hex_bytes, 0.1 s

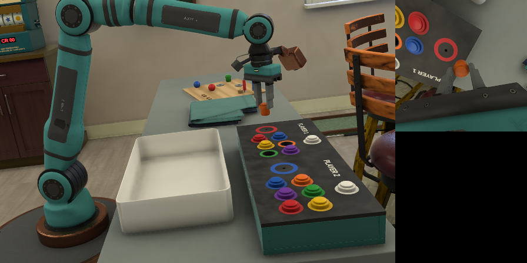R 161 358 1257, 0 100 0, -63 0 78, 33. Base. Camera 1238, -4 32 95, 99 12 0

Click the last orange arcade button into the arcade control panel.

8A16EE7FA7FD7F47ECFFA800800800
